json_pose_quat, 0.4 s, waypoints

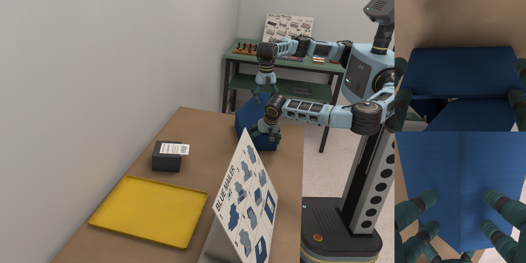R 518 47 211, -9 -1 -100, -100 -3 9, 44, tips 18 -30 131, 19 30 131, -19 30 131, -19 -30 131. L 529 158 81, 1 -44 -90, 100 -1 2, 104, tips 19 60 131, 19 -60 131, -19 -61 131, -19 62 131. Base. Camera 865 1384 795, -4 -87 -49, -100 2 4
{"right": {"position": [0.518, 0.047, 0.211], "rotation": [0.034, 0.717, -0.696, -0.031], "gripper": 0.044, "thumb": [0.018, -0.030, 0.131], "index": [0.019, 0.030, 0.131], "middle": [-0.019, 0.030, 0.131], "ring": [-0.019, -0.030, 0.131]}, "left": {"position": [0.529, 0.158, 0.081], "rotation": [0.166, 0.692, 0.684, -0.156], "gripper": 0.104, "thumb": [0.019, 0.060, 0.131], "index": [0.019, -0.060, 0.131], "middle": [-0.019, -0.061, 0.131], "ring": [-0.019, 0.062, 0.131]}, "base": [0.000, 0.000, 0.000]}

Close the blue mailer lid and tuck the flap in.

{"right": {"position": [0.513, 0.045, 0.203], "rotation": [0.045, 0.713, -0.698, -0.042], "ring": [-0.019, -0.031, 0.131]}, "left": {"position": [0.527, 0.156, 0.069], "rotation": [0.152, 0.697, 0.684, -0.154], "middle": [-0.019, -0.045, 0.135], "ring": [-0.019, 0.033, 0.135]}}
